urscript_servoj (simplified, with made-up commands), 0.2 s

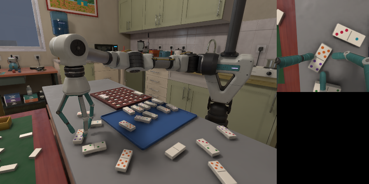R joints 104 37 -68 36 -108 103 46, 768 -405 35, 0 0 -100, -65 76 0, 47, tips 0 -30 199, 26 15 199, -26 15 199. Torso joints 179. Base. Camera 1035 11 330, -80 -52 -30, -55 84 2
servoj([1.8206, 0.6532, -1.1934, 0.6199, -1.8889, 1.7976, 0.7966])
rq_move(186)
set_thumb([0.000, -0.030, 0.199])
set_index([0.026, 0.015, 0.199])
set_middle([-0.026, 0.015, 0.199])
set_torso([0.179])
set_base([0.000, 0.000, 0.0000])

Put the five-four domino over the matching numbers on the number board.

servoj([1.8188, 0.6592, -1.1926, 0.6325, -1.8867, 1.8002, 0.8025])
rq_move(185)
set_base([0.000, 0.000, -0.0002])
